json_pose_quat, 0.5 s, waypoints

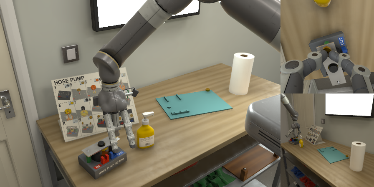R 483 452 954, 0 0 -100, -100 7 0, 1, tips 0 -11 176, 30 124 157, 0 13 179, -30 125 157. Base. Camera -307 716 1535, 80 -38 -46, -44 -90 -1
{"arm": {"position": [0.483, 0.452, 0.954], "rotation": [0.001, -0.682, 0.732, 0.000], "gripper": 0.001, "thumb": [0.000, -0.011, 0.176], "index": [0.030, 0.124, 0.157], "middle": [0.000, 0.013, 0.179], "ring": [-0.030, 0.125, 0.157]}, "base": [0.000, 0.000, 0.000]}

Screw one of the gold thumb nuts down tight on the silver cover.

{"arm": {"position": [0.484, 0.453, 0.953], "rotation": [0.001, -0.255, 0.967, 0.001], "gripper": 0.000, "thumb": [0.000, 0.001, 0.169], "index": [0.030, 0.112, 0.167], "middle": [0.000, -0.008, 0.168], "ring": [-0.030, 0.112, 0.167]}}
